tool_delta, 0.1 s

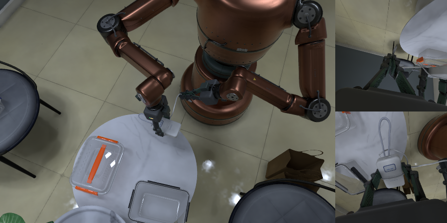R -5 1046 453, 19 98 -6, 36 -1 93, 67. L 89 1055 607, -70 66 27, -36 0 -93, 2. Camera 1293, 1 90 45, 100 -1 0

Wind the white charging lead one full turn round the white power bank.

R526509563500500496488 L491545508497523498498
